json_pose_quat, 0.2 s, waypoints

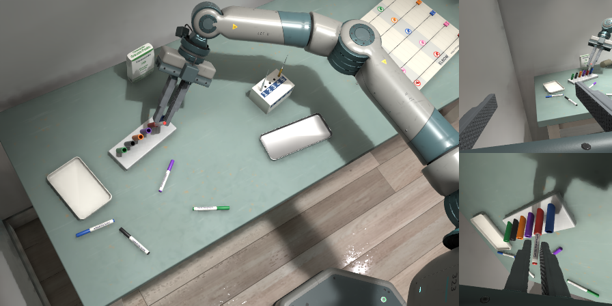R 773 -335 84, 20 64 -75, -90 -19 -40, 15. L 616 277 227, 69 -72 -9, -72 -69 -4, 128. Camera 645 231 1133, -4 -45 -89, -97 -21 15
{"right": {"position": [0.773, -0.335, 0.084], "rotation": [0.340, -0.762, 0.541, 0.110], "gripper": 0.015}, "left": {"position": [0.616, 0.277, 0.227], "rotation": [0.251, 0.675, -0.302, 0.625], "gripper": 0.128}}

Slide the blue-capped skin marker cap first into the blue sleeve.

{"right": {"position": [0.770, -0.343, 0.096], "rotation": [0.340, -0.765, 0.536, 0.108]}}
